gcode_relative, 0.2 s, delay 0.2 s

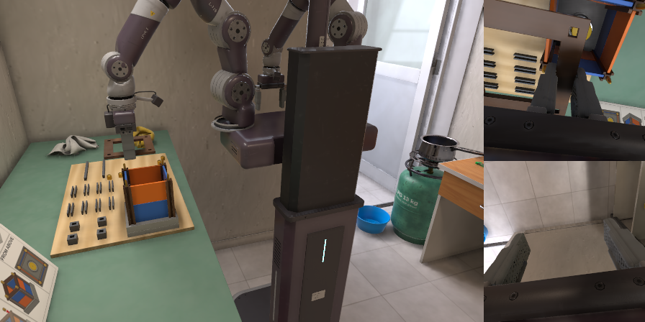R 344 -62 213, 0 0 -100, 0 100 0, 94. L 18 494 215, 1 0 -100, -100 0 -1, 22. Base. Camera -858 496 563, 86 -31 -41, -34 -94 1

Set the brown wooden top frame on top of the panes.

T1 G91 G1 X-0.1 Y-0.4 Z0.0
T2 G91 G1 X-25.9 Y-11.9 Z-18.9 A0.0 B0.0 C0.0 S13.7
